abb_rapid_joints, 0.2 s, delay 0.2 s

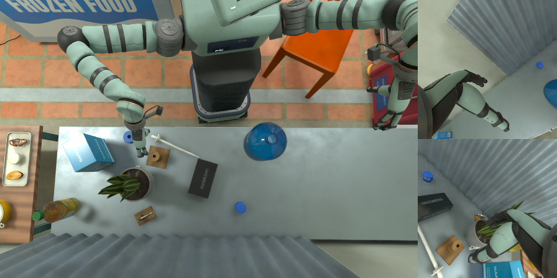R joints 110 112 -85 130 104 -83 83, 447 -365 1043, 0 0 -100, 97 -23 0, 70, tips 13 -2 105, 18 80 105, 3 80 105. L joints 143 81 -78 82 145 -126 79, 480 290 1323, 0 0 -100, -100 0 0, 81, tips 13 10 103, 18 -89 104, 3 -90 105. Torso joints 185. Base. Camera 574 -143 1941, -12 1 -99, 14 99 -1
T_ROB_R: MoveAbsJ [110.3,112.2,-84.7,129.9,104.3,-82.7,83.1], vmax, fine, tool0;
T_ROB_R: g_MoveTo 70.1;
T_ROB_R: Set_thumb [12.8,-2.3,104.7];
T_ROB_R: Set_index [17.8,80.3,105.4];
T_ROB_R: Set_middle [3.4,80.4,105.4];
T_ROB_L: MoveAbsJ [143.0,80.5,-78.0,81.7,144.7,-126.2,78.6], vmax, fine, tool0;
T_ROB_L: g_MoveTo 80.6;
T_ROB_L: Set_thumb [12.7,10.3,103.3];
T_ROB_L: Set_index [17.8,-89.0,104.3];
T_ROB_L: Set_middle [3.4,-89.5,105.2];
Set_torso [184.8];
Set_base [0.0,0.0,0.0];

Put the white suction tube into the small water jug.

T_ROB_R: MoveAbsJ [97.7,116.4,-92.4,136.4,81.8,-69.8,92.9], vmax, fine, tool0;
T_ROB_R: Set_thumb [12.9,-2.3,104.7];
T_ROB_R: Set_index [17.7,80.3,105.4];
T_ROB_R: Set_middle [3.4,80.6,105.4];
T_ROB_L: MoveAbsJ [142.9,80.5,-78.0,81.7,144.6,-126.2,78.5], vmax, fine, tool0;
Set_base [0.0,0.1,0.0];
